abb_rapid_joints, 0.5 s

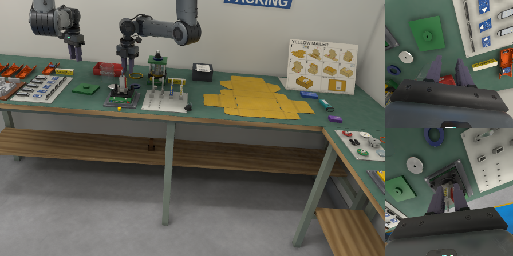R joints -6 11 -44 100 -63 -86 -56, 206 -14 942, 0 0 -100, -29 -96 0, 24. L joints -22 -2 8 109 -15 -87 -23, 300 268 950, 0 0 -100, 50 87 0, 34. Torso joints 690. Base. Camera -1240 -282 1501, 86 -5 -51, 0 -100 9
T_ROB_R: MoveAbsJ [-5.9,10.6,-44.0,100.1,-62.6,-86.0,-55.8], vmax, fine, tool0;
T_ROB_R: g_MoveTo 23.8;
T_ROB_L: MoveAbsJ [-21.7,-2.3,7.7,109.3,-14.9,-87.4,-23.1], vmax, fine, tool0;
T_ROB_L: g_MoveTo 33.9;
Set_torso [689.5];
Set_base [0.0,0.0,0.0];

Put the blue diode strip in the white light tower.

T_ROB_R: MoveAbsJ [-17.8,18.8,-34.4,109.5,-39.2,-82.5,-27.2], vmax, fine, tool0;
T_ROB_R: g_MoveTo 29.8;
T_ROB_L: MoveAbsJ [-21.7,-2.3,7.7,109.3,-14.9,-87.4,-23.0], vmax, fine, tool0;
Set_base [0.0,-0.1,0.0];
